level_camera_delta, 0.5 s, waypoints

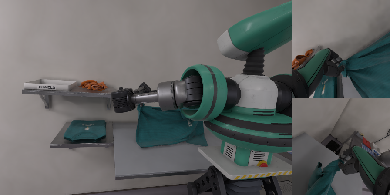R 541 276 1268, 2 100 6, 96 -3 27, 0, tips 16 47 121, 22 60 125, 4 58 124, -13 54 122, -27 56 110. L -16 279 1145, -7 94 33, 20 34 -92, 1, tips 16 -44 122, 18 -61 126, 3 -59 125, -12 -54 122, -28 -55 109. Base. Camera 1354, 2 19 98, 100 -9 0

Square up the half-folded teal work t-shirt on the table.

R500500500500500500501t503520489i498483494m501492497r500500500 L500498500500500501499t503475487i501521492m501507496r500500500l500499500 B500500500
